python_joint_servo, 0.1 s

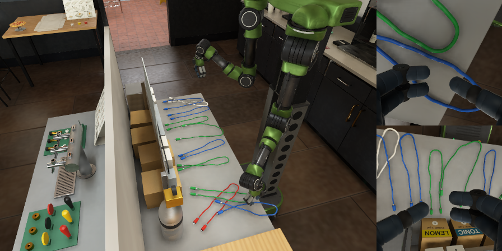R joints 38 -10 135 -18 -99 -145, 310 -417 351, 0 18 -98, -19 97 18, 23, tips 0 -21 129, 12 20 130, -12 20 131. L joints 41 -4 73 -18 -105 -26, 252 415 41, 0 0 -100, -97 -24 0, 23, tips 0 21 129, 12 -19 131, -12 -19 130. Torso joints 816. Base. Camera 761 1021 1229, -18 -73 -66, -97 26 -2
right.servo_j([0.664, -0.183, 2.351, -0.314, -1.736, -2.531])
right.gripper.move(0.023)
right.move_thumb(0.000, -0.021, 0.129)
right.move_index(0.012, 0.020, 0.130)
right.move_middle(-0.012, 0.020, 0.131)
left.servo_j([0.718, -0.066, 1.273, -0.315, -1.834, -0.462])
left.gripper.move(0.023)
left.move_thumb(0.000, 0.021, 0.129)
left.move_index(0.012, -0.019, 0.131)
left.move_middle(-0.012, -0.019, 0.130)
torso.move(0.816)
base.move(0.000, 0.000, 0.000)

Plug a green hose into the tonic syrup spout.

right.servo_j([0.665, -0.183, 2.352, -0.313, -1.736, -2.531])
left.servo_j([0.603, -0.161, 1.366, -0.419, -1.761, -0.629])
left.move_thumb(0.000, 0.020, 0.129)
